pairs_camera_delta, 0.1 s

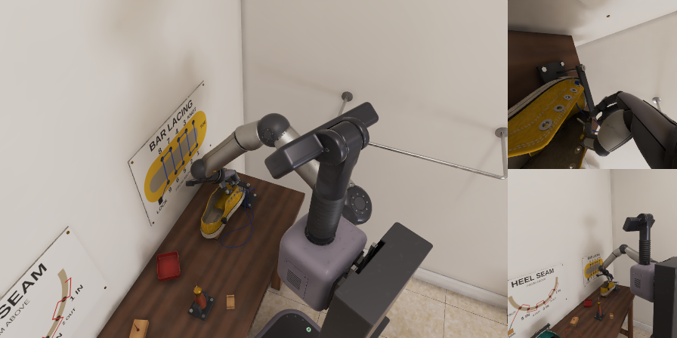R -73 77 1287, 38 76 52, 35 -64 69, 5, tips 14 27 90, 15 53 92, 5 36 62, -8 34 55. Base. Camera 1098, 0 -69 -73

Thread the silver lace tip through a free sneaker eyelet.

position x=+4 y=+9 z=+10 rotation rx=-0.1 ry=+0.6 rz=-1.5 thumb thumb_x=+0 thumb_y=+0 thumb_z=+0 index index_x=+0 index_y=+0 index_z=+0 middle middle_x=+0 middle_y=+0 middle_z=+0 ring ring_x=+0 ring_y=+0 ring_z=+0 | base forward=+0 left=+0 turn_left=+0.0
